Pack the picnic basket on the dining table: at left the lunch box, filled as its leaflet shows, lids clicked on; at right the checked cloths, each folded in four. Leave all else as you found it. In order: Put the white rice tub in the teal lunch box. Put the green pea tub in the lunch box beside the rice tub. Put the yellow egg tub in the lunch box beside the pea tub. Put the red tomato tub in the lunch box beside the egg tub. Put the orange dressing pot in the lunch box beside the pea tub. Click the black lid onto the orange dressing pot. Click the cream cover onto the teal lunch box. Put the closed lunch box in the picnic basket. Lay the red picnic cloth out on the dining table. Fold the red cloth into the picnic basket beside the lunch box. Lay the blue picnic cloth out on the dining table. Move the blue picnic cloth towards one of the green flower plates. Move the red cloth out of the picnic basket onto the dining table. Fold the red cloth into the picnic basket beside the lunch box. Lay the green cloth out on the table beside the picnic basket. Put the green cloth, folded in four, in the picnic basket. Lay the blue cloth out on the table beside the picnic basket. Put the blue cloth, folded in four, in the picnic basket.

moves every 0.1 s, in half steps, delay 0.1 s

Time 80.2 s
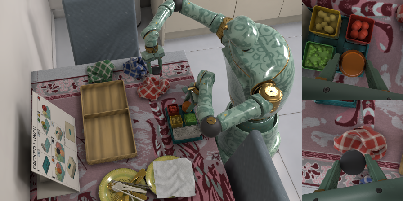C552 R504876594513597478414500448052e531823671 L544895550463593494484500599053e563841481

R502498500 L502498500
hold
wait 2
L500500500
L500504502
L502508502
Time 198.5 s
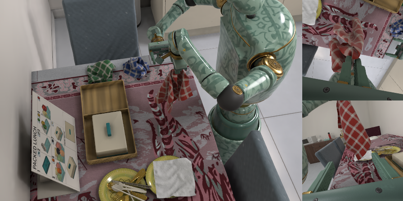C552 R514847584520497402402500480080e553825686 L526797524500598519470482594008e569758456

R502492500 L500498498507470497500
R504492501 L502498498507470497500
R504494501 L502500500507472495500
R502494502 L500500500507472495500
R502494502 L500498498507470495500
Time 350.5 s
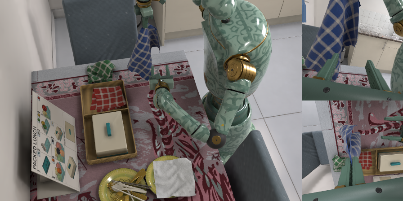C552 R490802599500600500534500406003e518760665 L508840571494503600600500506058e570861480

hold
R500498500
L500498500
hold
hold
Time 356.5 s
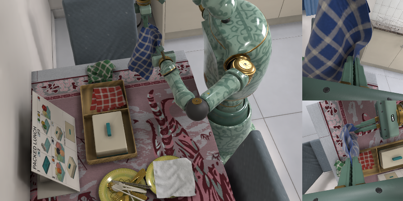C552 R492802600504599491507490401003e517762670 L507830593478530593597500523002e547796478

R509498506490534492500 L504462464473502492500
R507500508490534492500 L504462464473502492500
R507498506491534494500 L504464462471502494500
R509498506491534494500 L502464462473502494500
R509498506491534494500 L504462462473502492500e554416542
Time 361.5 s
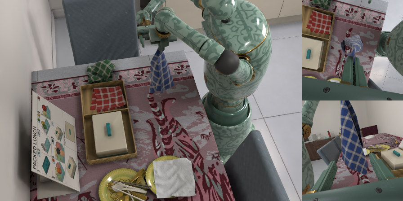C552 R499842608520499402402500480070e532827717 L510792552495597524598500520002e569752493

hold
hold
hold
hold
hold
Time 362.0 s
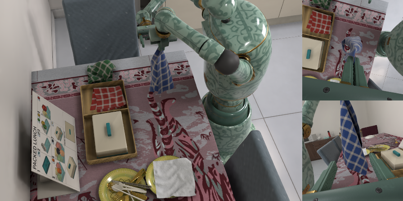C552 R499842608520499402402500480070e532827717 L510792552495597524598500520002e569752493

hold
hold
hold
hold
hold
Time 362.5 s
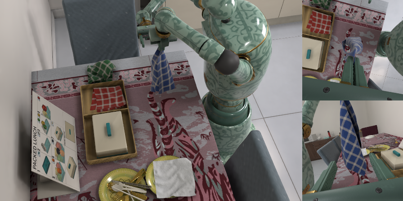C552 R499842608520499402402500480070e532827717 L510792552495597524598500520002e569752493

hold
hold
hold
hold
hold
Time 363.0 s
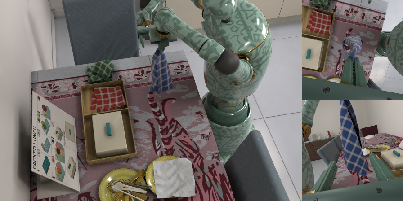C552 R499842608520499402402500480070e532827717 L510792552495597524598500520002e569752493

hold
hold
hold
hold
hold
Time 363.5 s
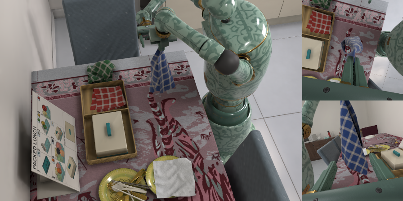C552 R499842608520499402402500480070e532827717 L510792552495597524598500520002e569752493

hold
hold
hold
hold
hold
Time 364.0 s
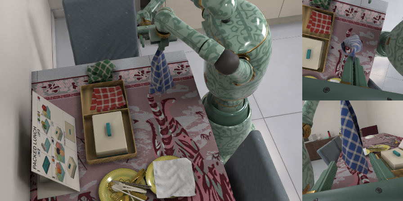C552 R499842608520499402402500480070e532827717 L510792552495597524598500520002e569752493

hold
hold
hold
hold
hold
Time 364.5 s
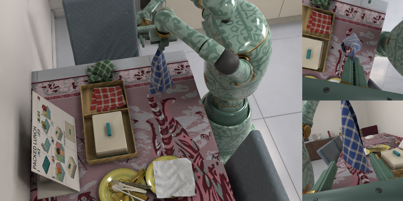C552 R499842608520499402402500480070e532827717 L510792552495597524598500520002e569752493

hold
hold
hold
hold
hold
hold
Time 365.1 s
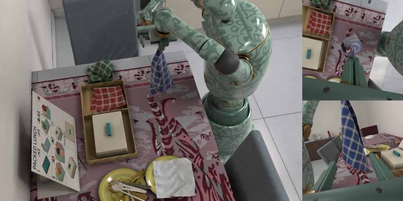C552 R499842608520499402402500480070e532827717 L510792552495597524598500520002e569752493

hold
hold
hold
hold
hold
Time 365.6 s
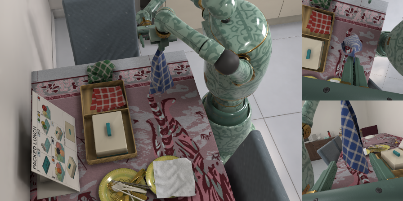C552 R499842608520499402402500480070e532827717 L510792552495597524598500520002e569752493

hold
hold
hold
hold
hold
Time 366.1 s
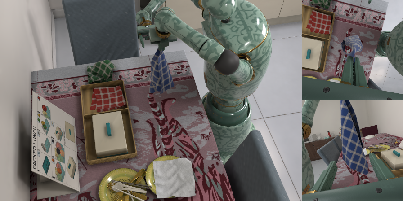C552 R499842608520499402402500480070e532827717 L510792552495597524598500520002e569752493

hold
hold
R502500500 L502498500500504500500
L502498500500508502500e493508494
L502500498499510504500e490512490
L500500498499514504500
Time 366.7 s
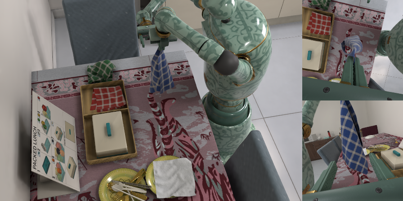C552 R499842608520499402402500480070e532827717 L510792551495597524599502514002e568754492

L500498498499520504500e486516487
L502500498499524506500e483522484
L501500496500528508500e483524482
L501498496500530508500e485522485
L502498498500532508500
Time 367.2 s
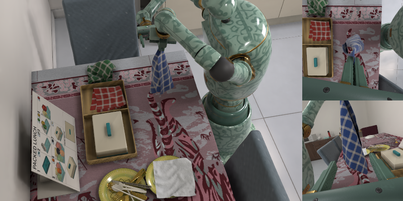C552 R499842608520500402402500480070e532827717 L510792551495597525599507492002e564759489

L502500498500532508500
L502500498500532510500
L501500496500532510500
R500498500502500500500 L500498498500532510500
L502498498500532510500
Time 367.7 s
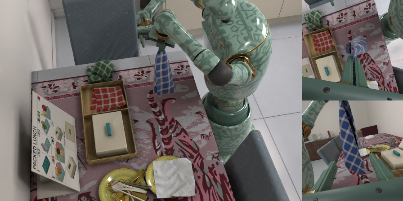C552 R499842608520500402402500480070e532827717 L510792550494596527592516463002e563761487

R502500500 L502498498498530510500
L502500498498530508500
L502500498500532508500
L501500496500532510500
L501498496500532510500
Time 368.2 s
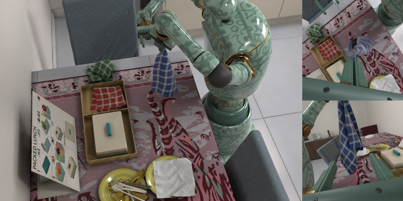C552 R499842608520500402402500480070e532827717 L510792550494596528573523436002e563762485

L502498498500532510500
L502500498500532510500
L502500498500532510500
L500498498500530510500
L500498498499530512500
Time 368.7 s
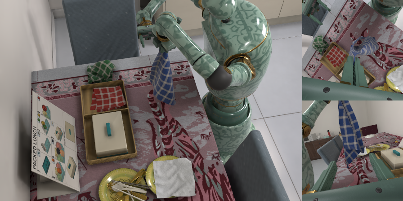C552 R499842608520500402402500480070e532827717 L510792549494595530552529419002e563764484

L503500497499532512500
L503500497500532510500
L502498498500530510500
L500498498500530510500
L502498498499532512500
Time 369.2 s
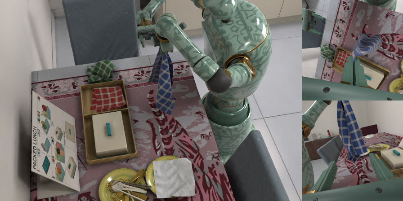C552 R499842608520500402402500480070e532827717 L510792548493595532523533408002e562766482

L502500498499532512500
L501500496499532512500
L501500496500530510500
L502498498500530510500
L502498498499530512500e504498499
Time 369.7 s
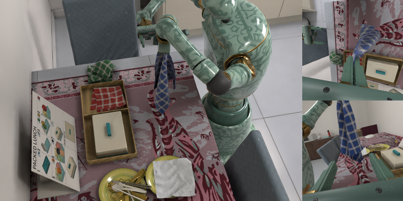C552 R499842608520500402402500480070e532827717 L511792548493594534492534406002e562768481

L502498498498530512500
L502498498499532512500
L500500498499532512500
L501500496499530512500
L502498498500526510500
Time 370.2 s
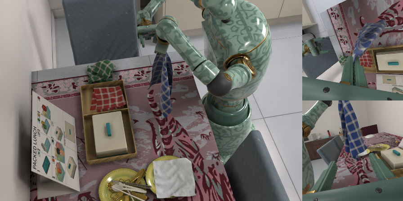C552 R499842608520500402402500480070e532827717 L511792547493593535462530413002e563768480

L502498498500524510500
L502500498498520508500
L500500498499516506500
L500500498499512504500
L502498500499510504500
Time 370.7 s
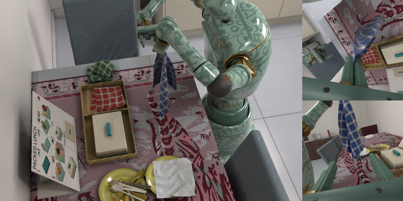C552 R499842608520500402402500480070e532827717 L511792547493593536446527420002e563769479

L502498500
hold
hold
hold
hold
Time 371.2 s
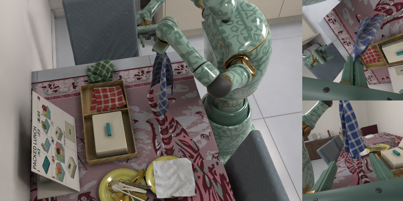C552 R499842608520500402402500480070e532827717 L511792547493593536444526422002e563769479

hold
hold
hold
hold
hold
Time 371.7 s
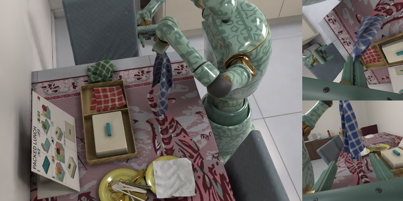C552 R499842608520500402402500480070e532827717 L511792547493593536444526422002e563769479

hold
hold
hold
hold
hold
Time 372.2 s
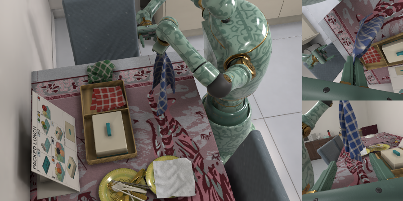C552 R499842608520500402402500480070e532827717 L511792547493593536444526422002e563769479

hold
hold
hold
hold
hold
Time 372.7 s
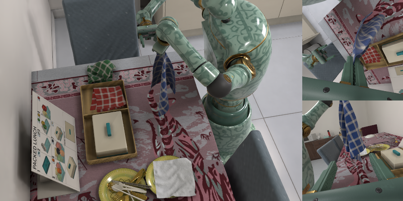C552 R499842608520500402402500480070e532827717 L511792547493593536444526422002e563769479

hold
hold
hold
hold
hold
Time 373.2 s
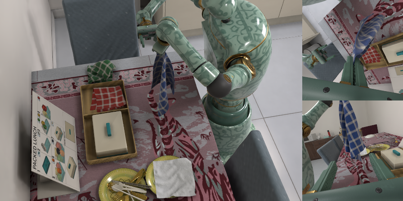C552 R499842608520500402402500480070e532827717 L511792547493593536444526422002e563769479

hold
hold
hold
hold
hold
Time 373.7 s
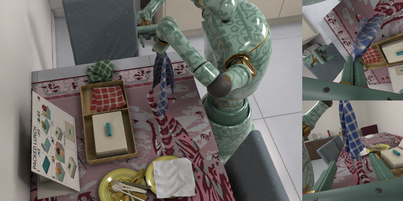C552 R499842608520500402402500480070e532827717 L511792547493593536444526422002e563769479

hold
hold
hold
hold
hold
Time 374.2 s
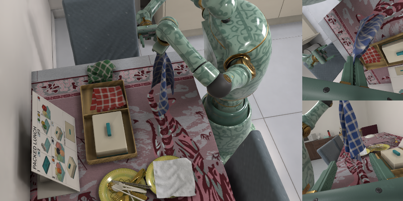C552 R499842608520500402402500480070e532827717 L511792547493593536444526422002e563769479

hold
hold
hold
hold
L502500500500498500500
L502498500502494500500
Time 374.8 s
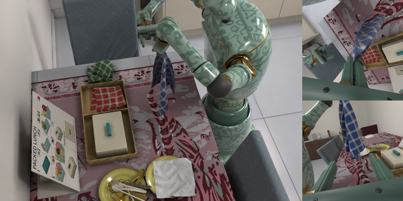C552 R499842608520500402402500480070e532827717 L511792547493593536444526421002e563769479

L502498500502490500500
L502498500500488500500
L500500500500484502500
L500500502500480500500
L502498500500476500500
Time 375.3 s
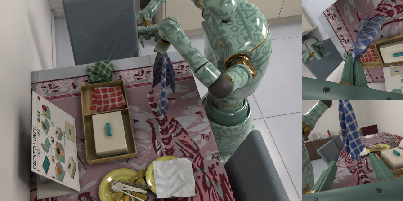C552 R499842608520500402402500480070e532827717 L511792547488593535455527415002e564769479

R500498500 L502498500500474500500
L502500500500472500500
L502500500500472500500
L502498500500472500500
L502498500500472500500
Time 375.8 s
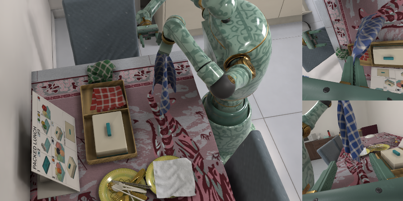C552 R498842608520500402402500480070e532827717 L511792547479593531478527406002e566768478

R502498500498500500500 L500498500500472500500e512490502
L500500502500472500500
L502498502500472500500
L502498500500472500500
L502498500500472500500
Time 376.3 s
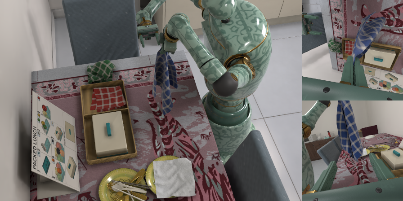C552 R499842608520499402402500480070e532827717 L511792547472593525503527404002e568766479

L500500500500472500500
L500500502500472500500
L502498500500472500500
L502498500500472500500
L502500500500472500500e491498506
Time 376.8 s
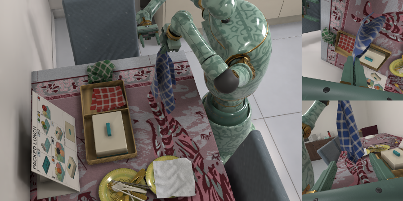C552 R499842608520499402402500480070e532827717 L511792547466593516528527408002e569763481

L502500500500472500500
L500500500500472500500
L500498502500472500500
L502498502500472500500
L502498500500472500500
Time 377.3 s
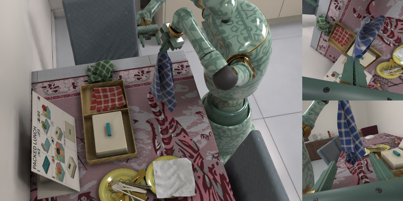C552 R499842608520499402402500480070e532827717 L511792548463593507551527419002e568761484

L502500500500472500500e492494510
L500500500500472500500
L500500500500472500500e487496512
L502498500500472500500
L502498500500472500500
